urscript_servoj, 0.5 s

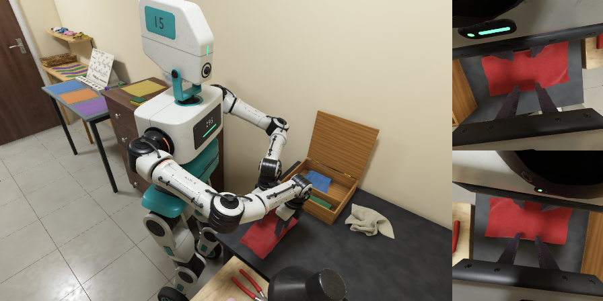R joints 80 14 -96 76 90 -80 -98, 467 -29 52, -13 5 -99, 35 94 0, 41. L joints 66 14 -84 99 67 -93 63, 382 3 53, 0 0 -100, -35 -94 0, 43. Torso joints 380. Base. Camera 543 -704 883, -35 74 -58, 91 42 0
servoj([1.3898, 0.2395, -1.6801, 1.3219, 1.5749, -1.3985, -1.7095]) # right
rq_move(172) # right
servoj([1.1489, 0.2477, -1.4688, 1.7358, 1.1677, -1.6310, 1.0945]) # left
rq_move(170) # left
set_torso([0.380])
set_base([0.000, 0.000, 0.0000])

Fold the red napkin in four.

servoj([1.3545, 0.2333, -1.6930, 1.3057, 1.5492, -1.3693, -1.7140]) # right
servoj([1.1169, 0.2527, -1.4925, 1.7234, 1.1322, -1.5985, 1.0862]) # left
set_base([0.000, 0.000, 0.0001])
